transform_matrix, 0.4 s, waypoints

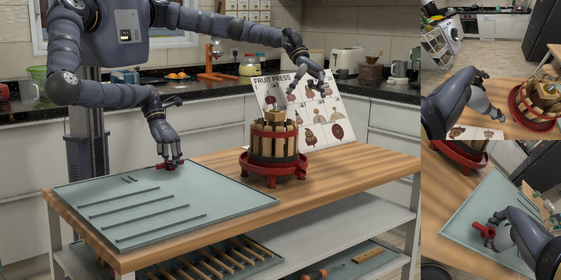R 400 -157 32, 0 0 -100, 92 -40 0, 26, tips 15 24 124, 24 65 126, 6 65 126, -10 40 66, -21 40 59. L 728 138 237, 0 -57 -82, -100 0 0, 70, tips 15 12 123, 15 -103 125, 6 -44 74, -10 -40 66, -21 -39 59. Base. Camera 1230 -1312 499, -49 83 -27, 86 51 0
right matrix: 0.400 0.916 -0.002 0.400 0.916 -0.400 0.000 -0.157 -0.001 -0.002 -1.000 0.032; gripper: 0.026; thumb: 0.015 0.024 0.124; index: 0.024 0.065 0.126; middle: 0.006 0.065 0.126; ring: -0.010 0.040 0.066; little: -0.021 0.040 0.059
left matrix: 0.002 -1.000 0.001 0.728 -0.820 -0.002 -0.572 0.138 0.572 0.000 -0.820 0.237; gripper: 0.070; thumb: 0.015 0.012 0.123; index: 0.015 -0.103 0.125; middle: 0.006 -0.044 0.074; ring: -0.010 -0.040 0.066; little: -0.021 -0.039 0.059
base: 0.000 0.000 0.000

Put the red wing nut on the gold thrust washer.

right matrix: 0.400 0.917 -0.003 0.399 0.917 -0.400 0.000 -0.157 -0.001 -0.003 -1.000 0.032; gripper: 0.009; thumb: 0.016 0.040 0.121; index: 0.023 0.058 0.124; middle: 0.006 0.057 0.123; ring: -0.010 0.040 0.063; little: -0.021 0.040 0.057
left matrix: 0.001 -1.000 0.002 0.728 -0.820 -0.002 -0.572 0.138 0.572 -0.001 -0.820 0.237; index: 0.015 -0.105 0.124; middle: 0.006 -0.044 0.073; little: -0.022 -0.039 0.058
